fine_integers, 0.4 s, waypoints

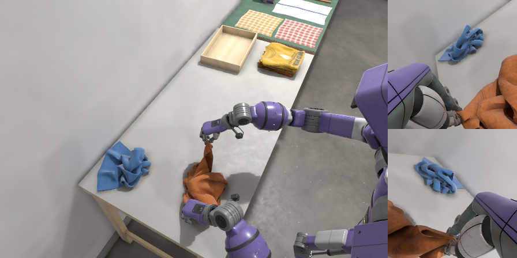R 639 -160 119, 11 4 -99, 94 33 12, 0, tips 14 41 124, 22 52 126, 5 51 125, -12 47 122. L 552 168 118, 11 0 -99, -99 3 -11, 0, tips 14 -42 124, 22 -53 127, 5 -45 123, -13 -47 122. Base. Camera 384 504 1091, 27 -56 -78, -90 -43 0
63899,-15993,11873,17723,25088,1449,0,1447,4127,12427,2195,5173,12603,539,5083,12518,-1233,4731,12186,55225,16759,11802,-21296,21948,-1232,0,1421,-4160,12433,2195,-5338,12657,498,-4480,12304,-1279,-4702,12199,0,0,0

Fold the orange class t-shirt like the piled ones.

64818,-18555,15617,17665,24598,2256,0,2135,8474,9731,1793,2287,11007,513,3749,11767,-1232,4801,12184,58638,17585,15449,-20271,22323,-2088,2,2123,-8469,9711,1776,-2143,10958,498,-3608,11782,-1277,-4784,12196,-2,-15,0
